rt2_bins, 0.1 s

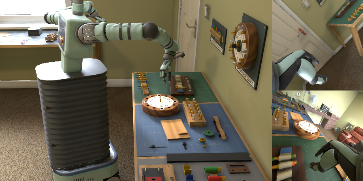R 473 -345 64, 10 -27 -96, -94 -33 -1, 13, tips 12 21 105, 12 57 106, 6 37 62. L 301 420 202, 0 1 -100, -94 34 0, 26, tips 13 -12 104, 13 -66 105, 5 -36 62. Base. Camera -285 -1783 753, 33 84 -42, 93 -37 -1

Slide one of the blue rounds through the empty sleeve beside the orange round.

0 123 130 128 129 128 101 214 128 128 128 128 128 128 128 128 128 128 128 128 128 128 128 170 128 128 128 128 128 128 128 128 128 128 128 128
